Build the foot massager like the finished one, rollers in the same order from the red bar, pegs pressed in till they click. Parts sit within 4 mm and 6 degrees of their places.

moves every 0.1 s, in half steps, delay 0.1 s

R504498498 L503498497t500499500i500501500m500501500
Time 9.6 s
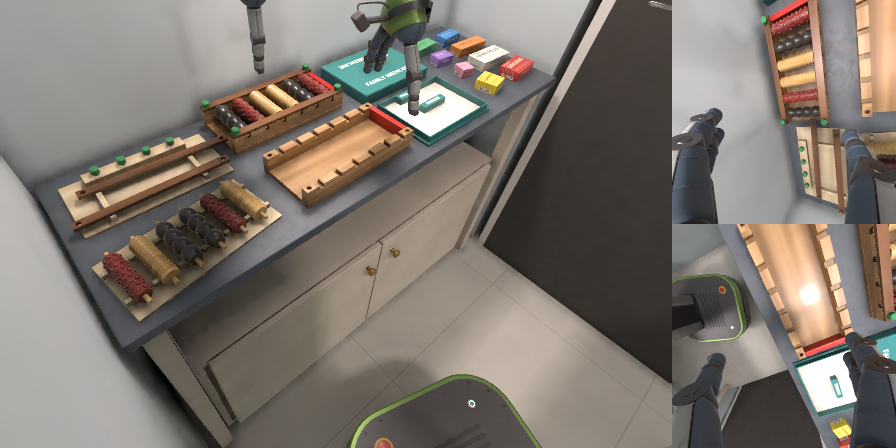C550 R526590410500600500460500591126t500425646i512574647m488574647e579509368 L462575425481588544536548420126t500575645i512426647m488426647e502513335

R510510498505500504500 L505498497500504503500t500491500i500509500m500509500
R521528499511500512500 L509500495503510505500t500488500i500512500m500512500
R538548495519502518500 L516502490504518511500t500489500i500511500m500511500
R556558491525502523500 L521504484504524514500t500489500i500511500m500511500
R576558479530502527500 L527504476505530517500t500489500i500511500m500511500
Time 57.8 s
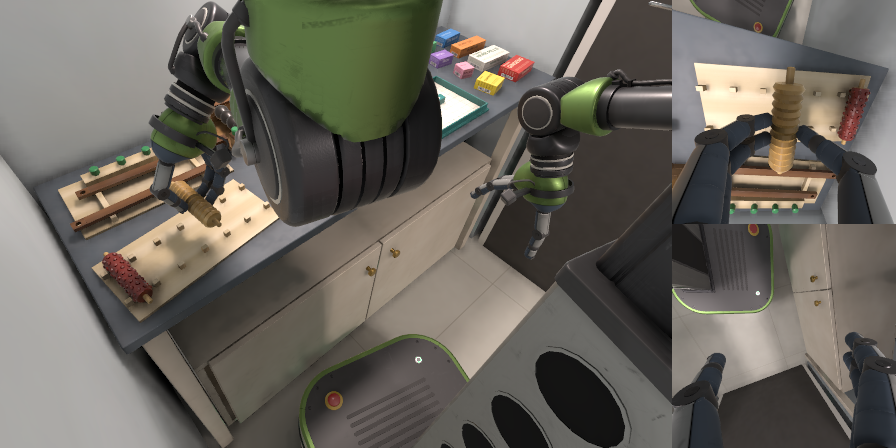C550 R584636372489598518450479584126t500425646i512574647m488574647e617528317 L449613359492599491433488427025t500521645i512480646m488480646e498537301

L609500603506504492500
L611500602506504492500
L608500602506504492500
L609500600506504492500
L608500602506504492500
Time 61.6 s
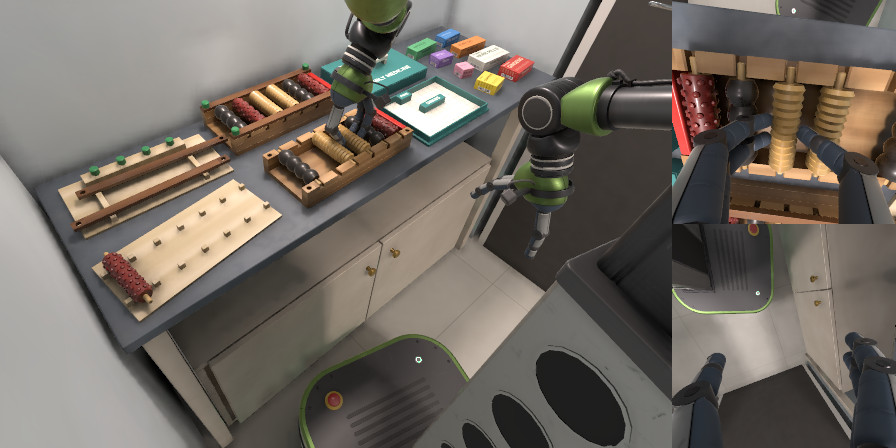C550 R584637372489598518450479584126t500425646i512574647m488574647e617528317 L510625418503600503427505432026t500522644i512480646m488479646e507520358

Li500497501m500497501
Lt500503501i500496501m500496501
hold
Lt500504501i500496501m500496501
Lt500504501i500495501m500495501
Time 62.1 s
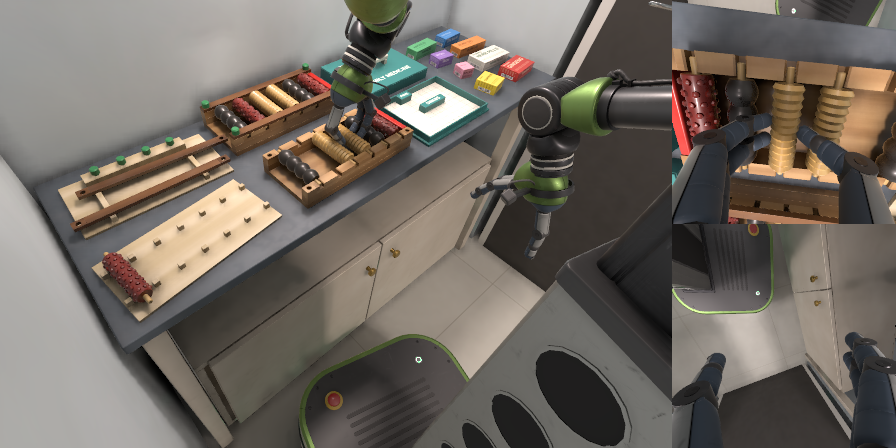C550 R584637372489598518450479584126t500425646i512574647m488574647e617528317 L510625418503600503427505432026t500522644i512479646m488479646e507520358

L500492497
L500472497t500505501
L486452486499500502500i500495501m500495501
L466436466497500503500t500502501
L440440438496498505500t500499500i500501500m500501500
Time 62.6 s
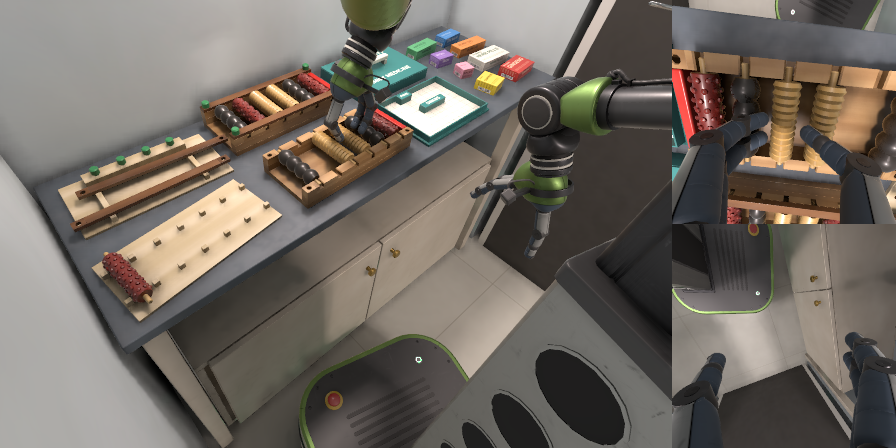C550 R584637372489598518450479584126t500425646i512574647m488574647e617528317 L509620417503600503427504432035t500527645i512475647m488475647e506523354

L418458415496496505500t500498500
L402480402495496506500
L395494395494496508500
L393498394492496506500
L393500394492496506500
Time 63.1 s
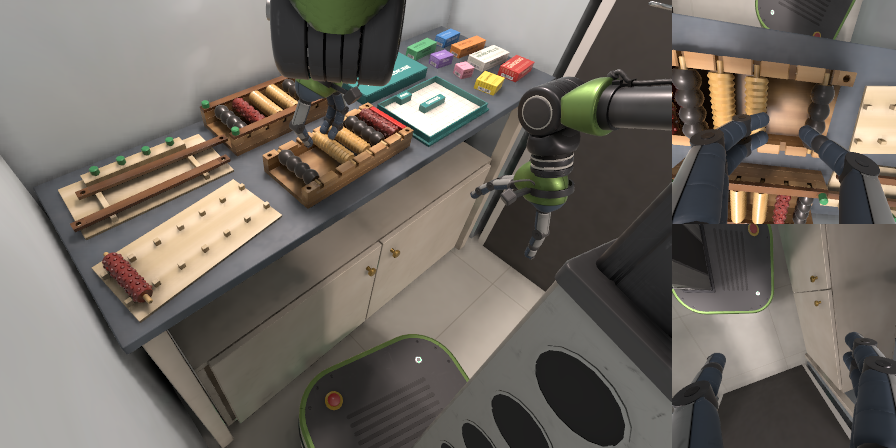C550 R584636372489598518450479584126t500425646i512574647m488574647e617528317 L492614401499600500428499430032t500525645i512476647m488476647e499533333

L393498394494496508500
L395500395492496509500
L395500395492496509500
L395500395492496509500
L395500395494496508500
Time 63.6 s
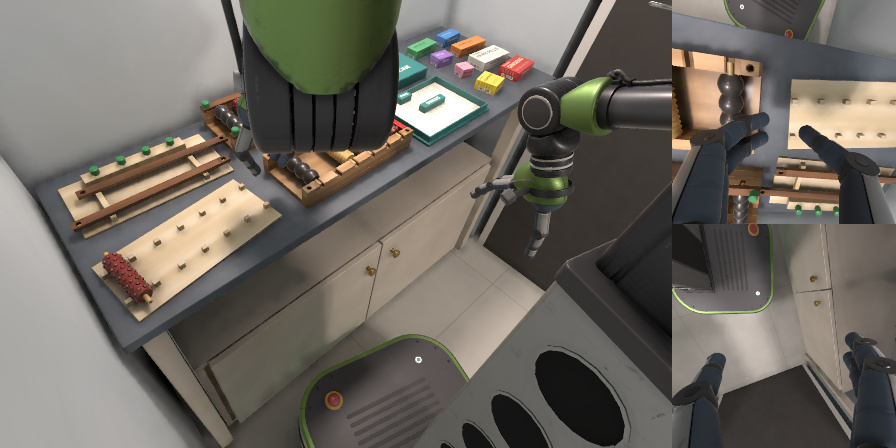C550 R584636372489598518450479584126t500425646i512574647m488574647e617528317 L470614380495600495430493429032t500525645i512476647m488476647e496537314

L395500395494496508500
L396500396494496508500
L396500396492496509500
L396498396492496509500
L395500395492496509500
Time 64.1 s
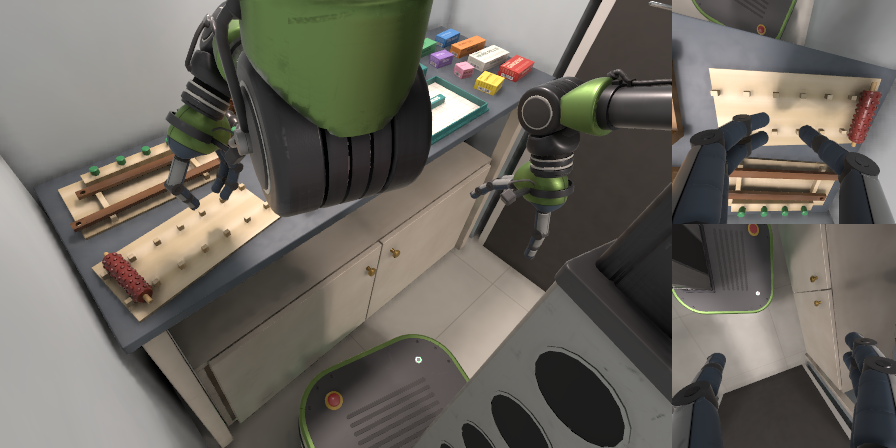C550 R584636372489598518450479584126t500425646i512574647m488574647e617528317 L449614358491599490433486427032t500525645i512476647m488476647e498537302

L395500398492496509500
L395500398492496509500
L406508410494498508500
L424520425495498506500
L449534449
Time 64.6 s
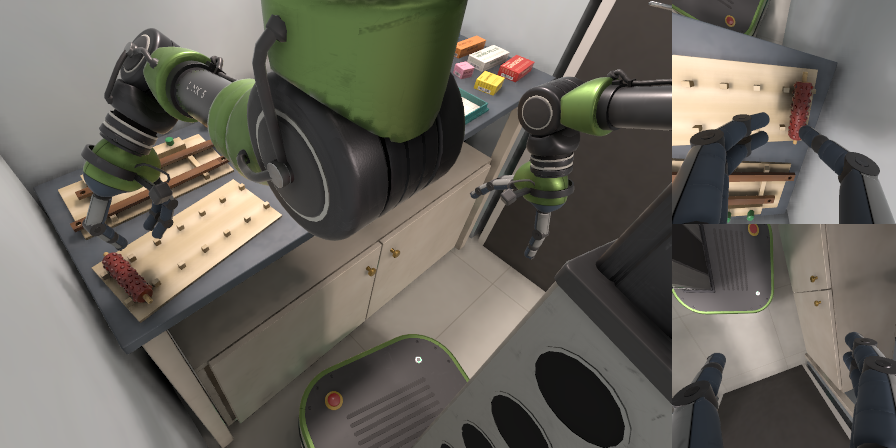C550 R584636372489598518450479584126t500425646i512574647m488574647e617528317 L428615338487598485436480426032t500525645i512476647m488476647e502537299

L471542473496500505500
L488540490497500503500
hold
hold
hold
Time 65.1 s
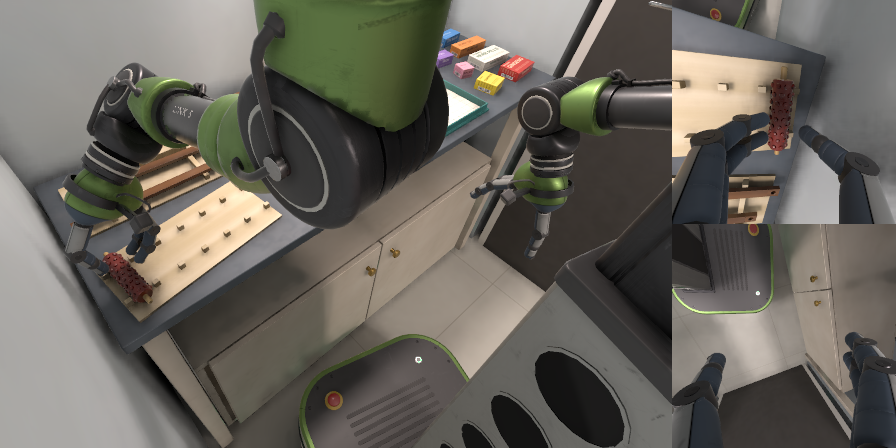C550 R584636372489598518450479584126t500425646i512574647m488574647e617528317 L423621334485597483436478426032t500525645i512476647m488476647e500537301

hold
hold
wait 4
L501512498497500503500
L500524497495500503500
L500532497
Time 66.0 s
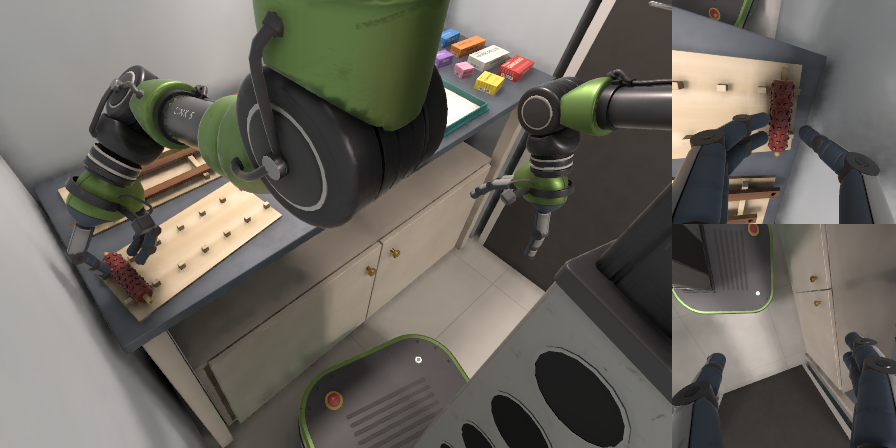C550 R584636372489598518450479584126t500425646i512574647m488574647e617528317 L423622333485597483436477426032t500525645i512476647m488476647e500537301

L500534497497500503500
L501532498
L501530498
hold
hold
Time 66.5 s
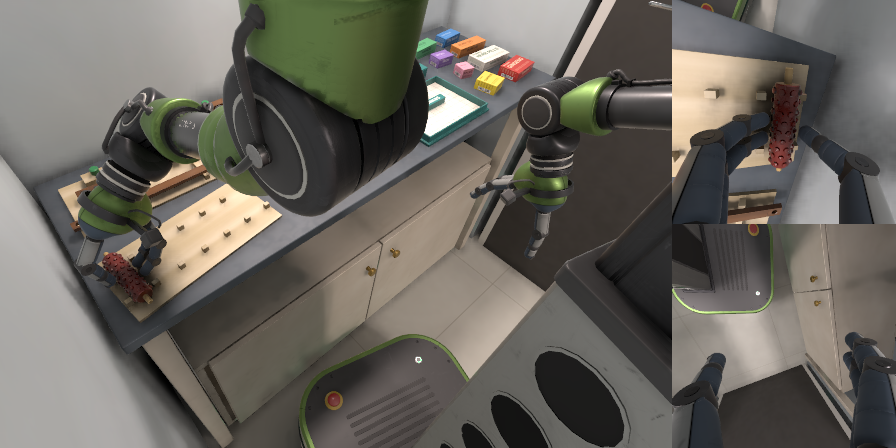C550 R584636372489598518450479584126t500425646i512574647m488574647e617528317 L423629333483597481437474427032t500525645i512476647m488476647e497537304

L500502500
Lt500496500i500504500m500505500
Lt500495500i500505500
Lt500495500i500505500m500505500
Lt500499500i500501500m500502500
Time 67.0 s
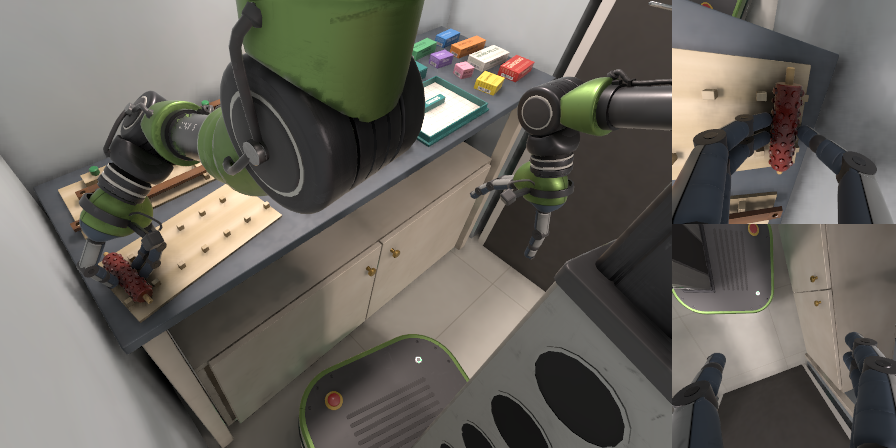C550 R584636372489598518450479584126t500425646i512574647m488574647e617528317 L423630333483597481437474427027t500523646i512479647m488479647e497537304

Lt500495498i500504498m500504498
Lt500491496i500507497m500507497
Lt500489496i500508497m500509497
hold
Li500508498
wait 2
L501478498
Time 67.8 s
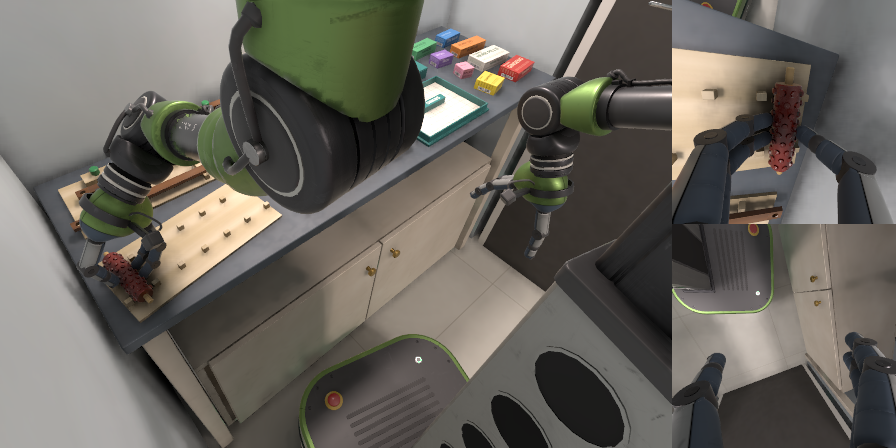C550 R584636372489598518450479584126t500425646i512574647m488574647e617528317 L423630333483597481437474427025t500521645i512479646m488479647e497537304

L502456501
L509424508
L521406518501500498500
L549418544504502495500
L575446569506504492500
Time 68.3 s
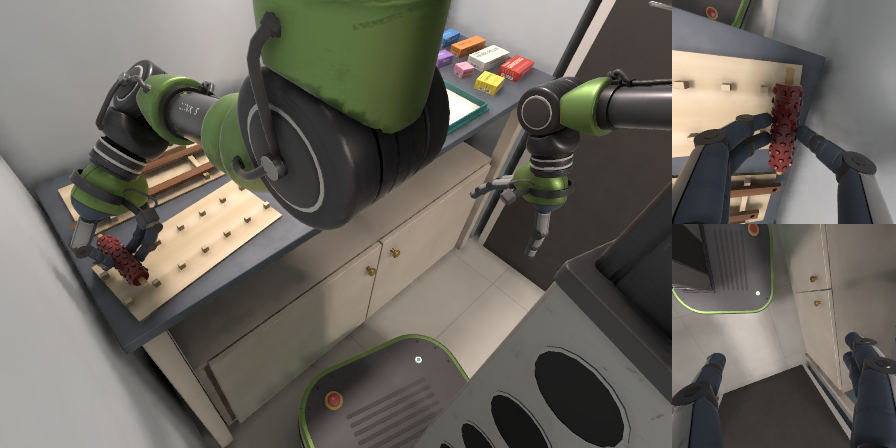C550 R584636372489598518450479584126t500425646i512574647m488574647e617528317 L425618335483597481437475427025t500521645i512479646m488479647e500537301

L594474590508504491500
L603490598509504489500
L605496602509504489500
L608500602509504489500
L606500603509504489500
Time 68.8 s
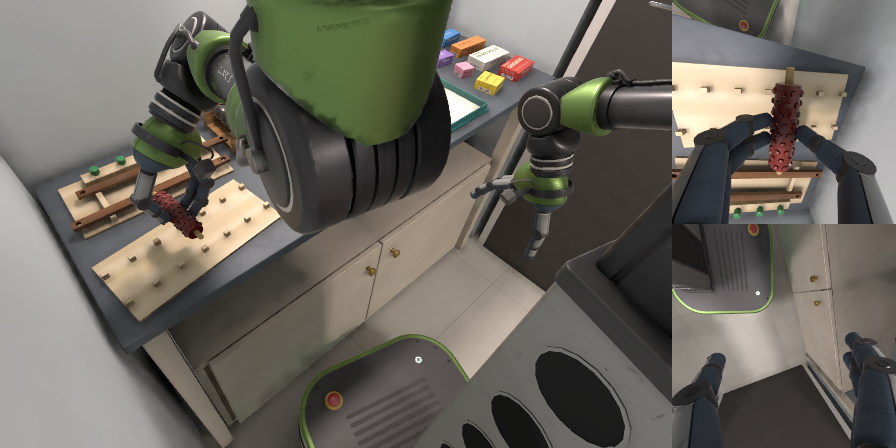C550 R584636372489598518450479584126t500425646i512574647m488574647e617528317 L443613353488598487433482428025t500521645i512479646m488479647e500537299

L608500602509504489500
L606500603512504489500
L608500602512504489500
L606500603512504489500
L608500602509506489500
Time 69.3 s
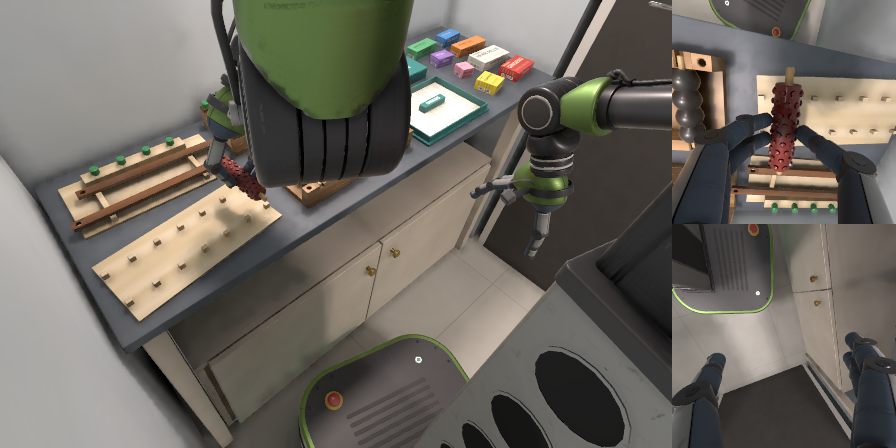C550 R584636372489598518450479584126t500425646i512574647m488574647e617528317 L465613374494600494430492429025t500521645i512479646m488479647e496537307

L608500602509506489500
L606500601509504489500
L600500595509504489500
L589502586509504489500
L566512564
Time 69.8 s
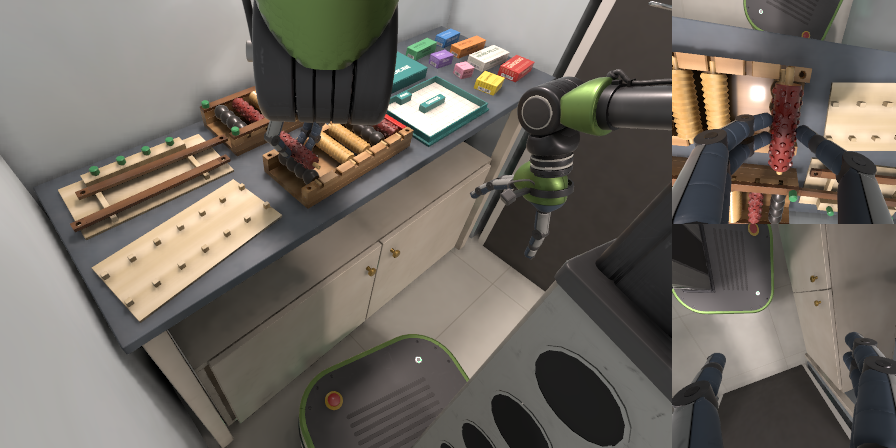C550 R584637372489598518450479584126t500425646i512574647m488574647e617528317 L486613395500600500428500431025t500521645i512479646m488479647e497536322

L544522540505502494500
L523520519
hold
hold
hold
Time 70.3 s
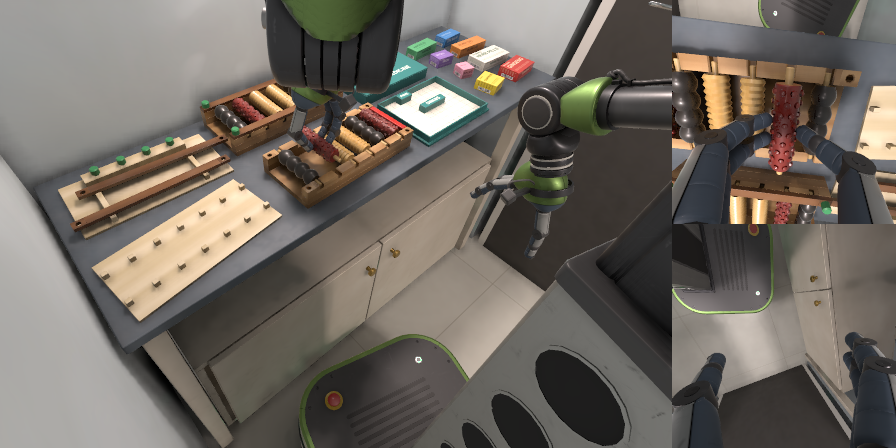C550 R584637372489598518450479584126t500425646i512574647m488574647e617528317 L493617402503600503427504432025t500521645i512479646m488479647e499534330

L500500497
hold
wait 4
L498512499
L498526499
L498534499
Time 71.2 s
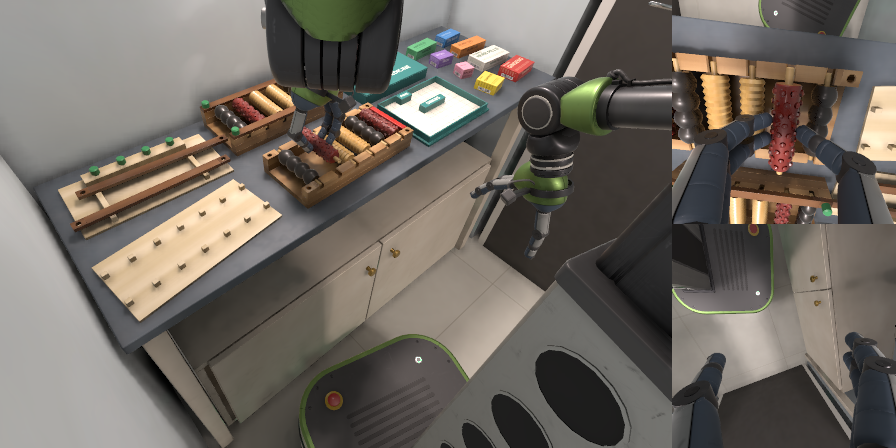C550 R584637372489598518450479584126t500425646i512574647m488574647e617528317 L493618402504600503427505432025t500521645i512479646m488479647e499534330

L498534499
L498530499
L498526499t500493498i500507498m500507498
L500518497t500498499i500502499m500502499
Lt500501500i500499500m500499500
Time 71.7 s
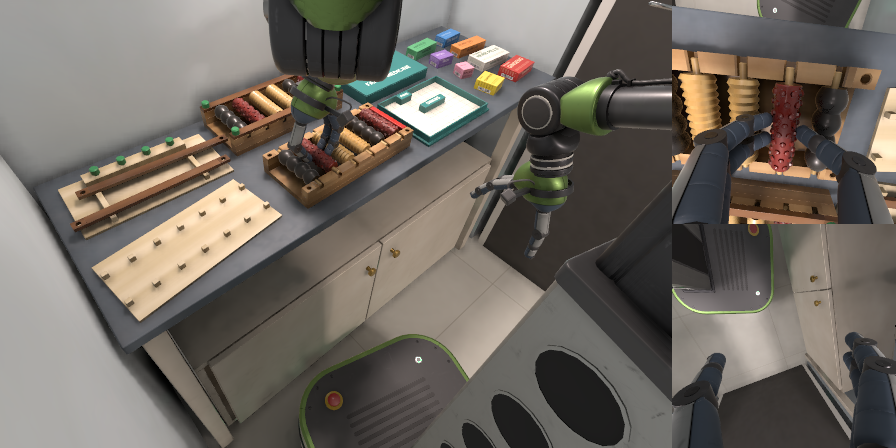C550 R584637372489598518450479584126t500425646i512574647m488574647e617528317 L493624402504600503427505432025t500521645i512479646m488479647e499533334

Lt500502500i500497500m500498500
hold
Li500498500m500498500
L500504497499500502500
Li500498501
Lt500502501i500497501m500497501
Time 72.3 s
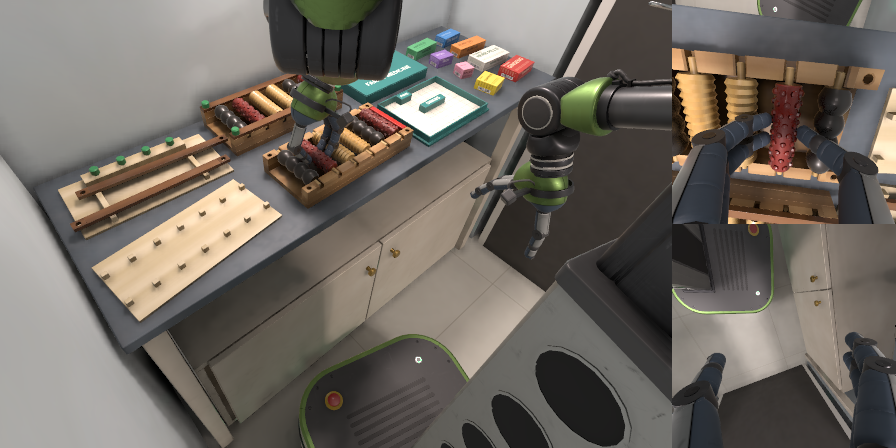C550 R584637372489598518450479584126t500425646i512574647m488574647e617528317 L493625402503600503427505432027t500522644i512478646m488478646e499533334

Lt500503501
hold
Li500496501m500496501
L500494497t500504501
L500476497
L491456495500506500500i500498501m500498501
